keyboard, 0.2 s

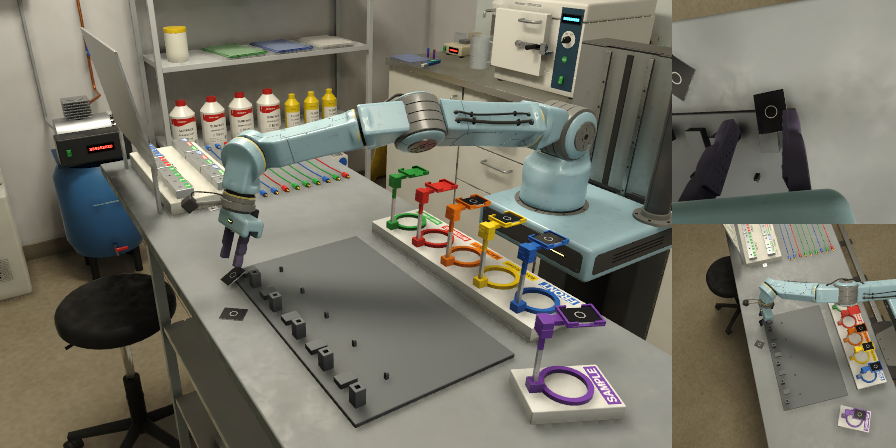R -218 558 1018, -25 93 -26, -60 7 80, 41. Base. Camera 612, 0 44 90, 100 1 0

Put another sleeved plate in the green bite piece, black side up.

> a3 f7 s1
